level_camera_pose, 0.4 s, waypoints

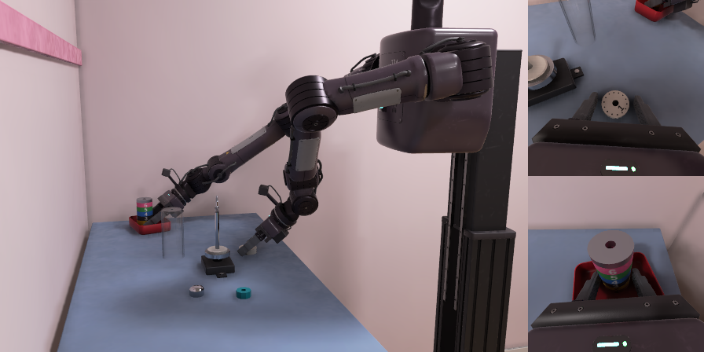R -366 432 1518, -76 58 -30, -37 0 93, 57. L -43 437 1301, -70 68 21, 28 0 96, 66. Base. Camera 452, 0 18 98, 100 -1 0
R409608629424558470463500593057 L489609575430568521528500596066 B500500500

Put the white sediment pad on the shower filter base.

R408604629424558469463500593057
